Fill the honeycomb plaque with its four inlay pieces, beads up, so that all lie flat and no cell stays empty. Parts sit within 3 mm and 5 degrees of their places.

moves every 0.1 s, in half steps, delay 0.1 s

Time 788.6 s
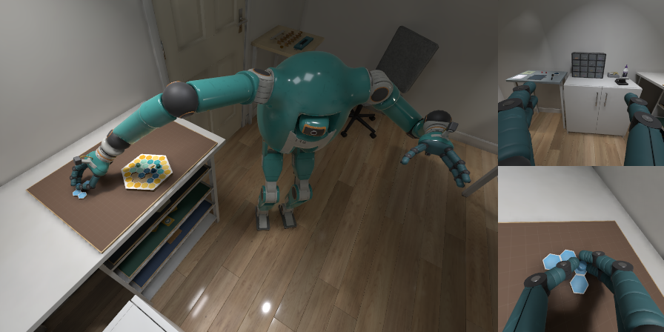C550 R362678371430562464436469570003t500489645i512505645m488514647e462595385 L639625354452508412412503548126t500575645i512426647m488426647e701667453

R519448505500482500500
R534458511502468500500
R550478514502454500500
R558492516500446500500t500504498i500499500m500495498
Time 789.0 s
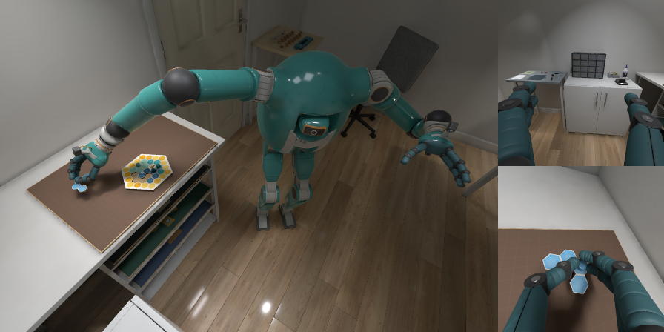C550 R368669372438562453425468558003t500489645i512505645m488514647e463587388 L639625354452508412412503548126t500575645i512426647m488426647e701667453

R560500517500444500500t500505498m500494498
R560502517500444502500t500506498i500498500m500493498e474498531
R560502515498444501500i500498499m500492497
R558502514498444500500t500507497i500497499m500491497
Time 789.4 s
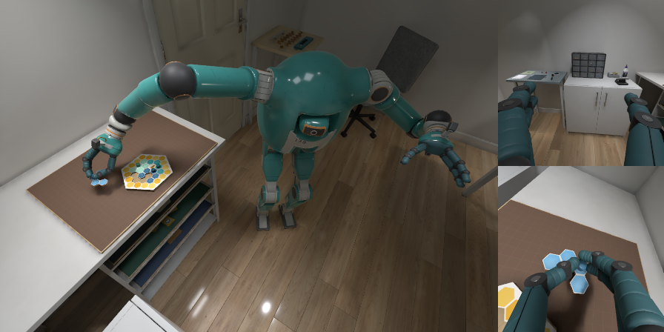C550 R380669375458562434409468528002t500490645i512504645m488514647e459586392 L639625354452508412412503548126t500575645i512426647m488426647e701667453

R558500514500444500500t500507497m500490496
R558502514500444500500
R559502512500444500500t500508497i500498500
R557502512500444500500
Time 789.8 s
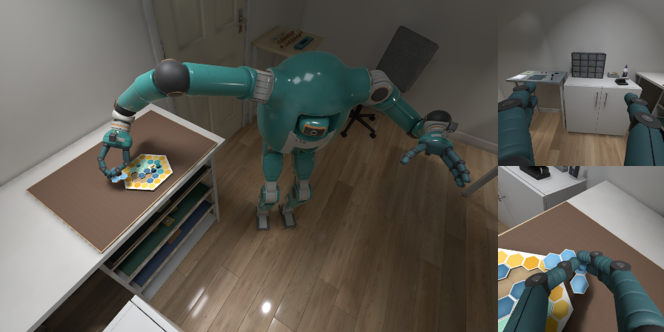C550 R395669378492561421407468484000t500491645i512502644m488514647e453589398 L639625354452508412412503548126t500575645i512426647m488426647e701667453

R555502512500446500500
R549506510500454500500
R539508508500464500500t500504498i500501500m500491497
R523512506500478498500t500502499i500503501m500493498
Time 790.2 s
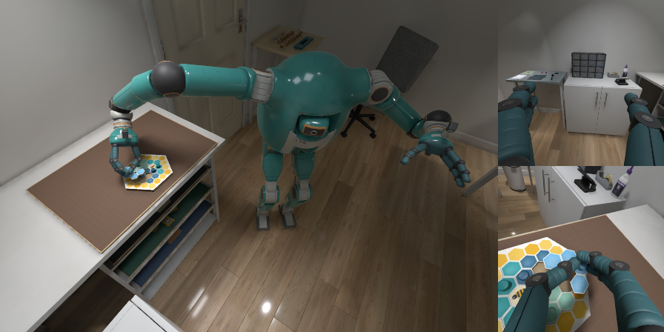C550 R407669380521561423419467452000t500491645i512501644m488515647e451592400 L639625354452508412412503548126t500575645i512426647m488426647e701667453

R510514500500490498500
R502510499500496500500m500494498
R500504500
hold
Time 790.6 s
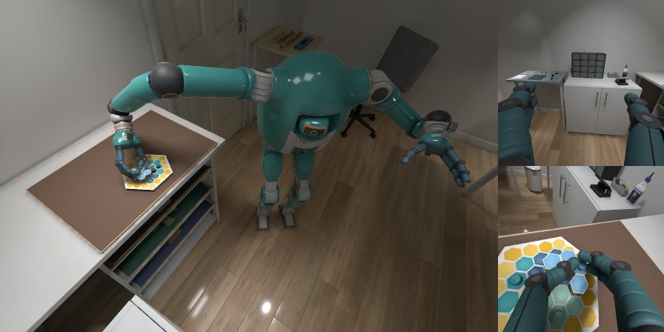C550 R409672381527561425423467446002t500490645i512504645m488514647e450593401 L639625354452508412412503548126t500575645i512426647m488426647e701667453

hold
hold
R498508501500500502500e496498509
R497516503501500502500
R497518503501500502500
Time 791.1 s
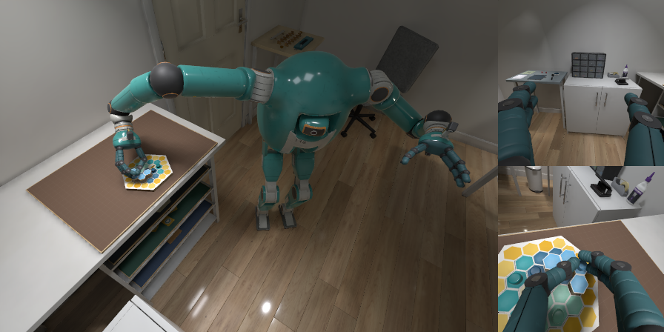C550 R409672381526561425423467446002t500490645i512504645m488514647e450592402 L639625354452508412412503548126t500575645i512426647m488426647e701667453

R500516500
R500510500
R500504500
hold
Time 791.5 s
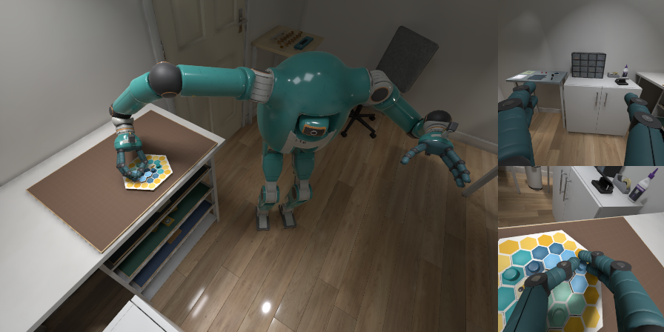C550 R409675381526562426423467446002t500490645i512504645m488514647e448593403 L639625354452508412412503548126t500575645i512426647m488426647e702667453

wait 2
R500502500
R500504498
R500508500
R500508500
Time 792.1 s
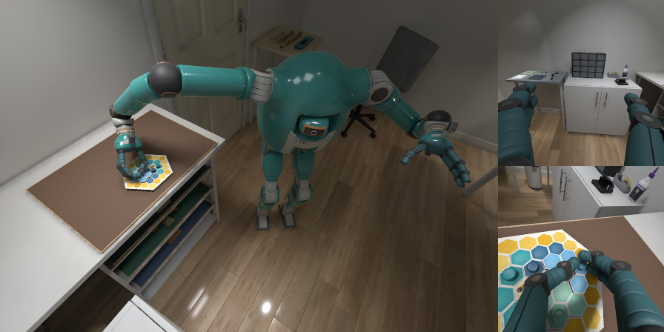C550 R409676381526561425423467446002t500490645i512504645m488514647e448594404 L639625354452508412412503548126t500575645i512426647m488426647e702667453

R500506500
hold
hold
hold
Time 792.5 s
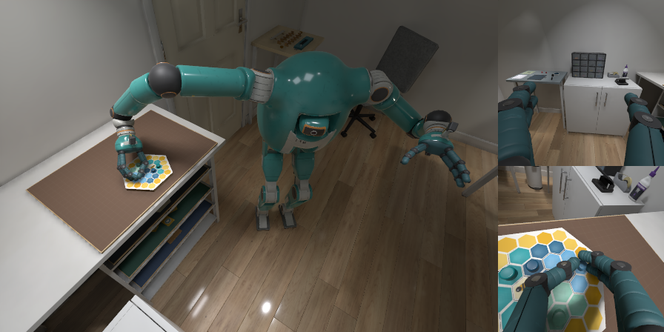C550 R409677381526562426423467446002t500490645i512504645m488514647e448594404 L639625354452508412412503548126t500575645i512426647m488426647e702667453

hold
Rt500502499m500497499
R500502500t500501500m500499500
Rt500498500i500502500m500502500
Rt500497500i500503500m500503500
R498500500t500495500i500505500m500504500
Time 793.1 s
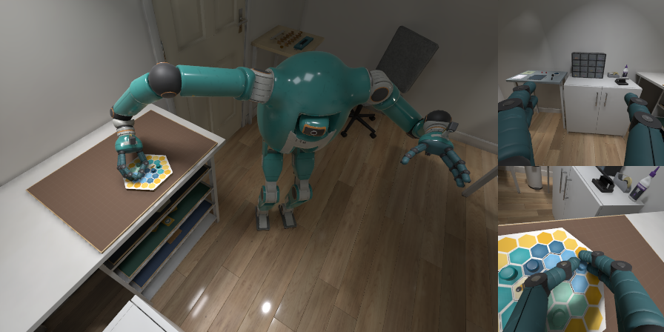C550 R409677381526562425423466446005t500489645i512505645m488516647e448594404 L639625354452508412412503548126t500575645i512426647m488426647e702667453

R498498500t500491501i500511501m500506500
R500494500t500490501i500511501m500503500
R500490500t500490501m500500499
R500482500m500498499
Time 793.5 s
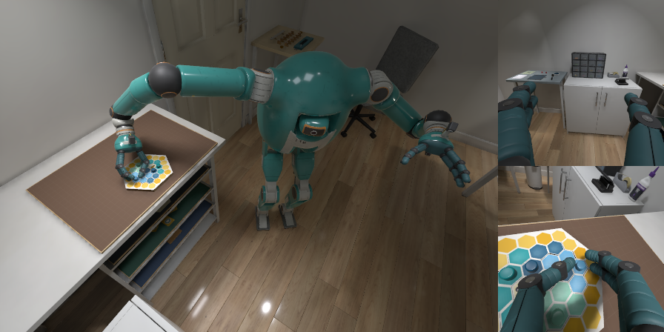C550 R408676381526562426423467446022t500480646i512516646m488520647e448594403 L639625354452508412412503548126t500575645i512426647m488426647e702667453

R500474500t500496500i500506500m500502499
R500462500t500490500i500513500m500511500
R499450504t500489500i500515500m500513500
R495442513
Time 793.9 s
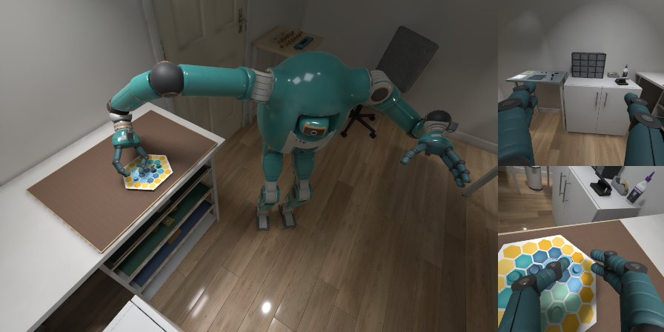C550 R408668382526562426423467446041t500470646i512527646m488528647e451591400 L639625354452508412412503548126t500575645i512426647m488426647e702667453

R492438525
R488436532e500474516
R487438536m500501500e499464529
R491454529e496474526
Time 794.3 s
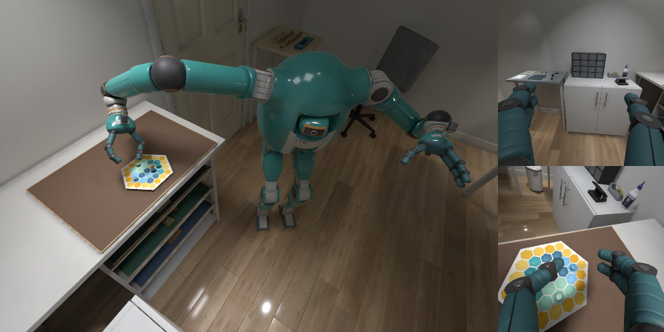C550 R406655388526562426423467446050t500466646i512533646m488532647e452585403 L639625354452508412412503548126t500575645i512426647m488426647e701667453

R495472519e496486517
R496486507
R500496502
hold
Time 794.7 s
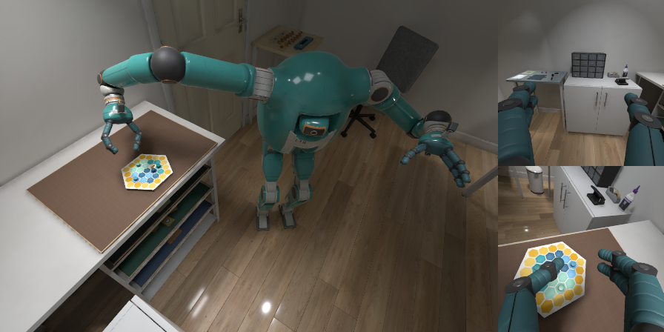C550 R405651390526562426423467446050t500466646i512533646m488533647e452583405 L639625354452508412412503548126t500575645i512426647m488426647e701667453

hold
hold
hold
hold
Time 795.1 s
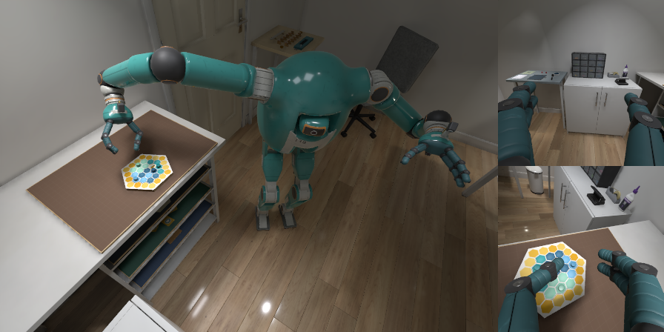C550 R405651390526562426423467446050t500466646i512533646m488533647e452584405 L639625354452508412412503548126t500575645i512426647m488426647e701667453

hold
hold
hold
hold
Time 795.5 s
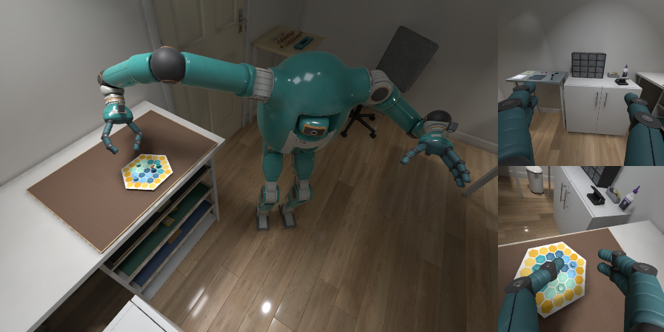C550 R405651390526562426423467446050t500466646i512533646m488533647e452584405 L639625354452508412412503548126t500575645i512426647m488426647e701667453

done
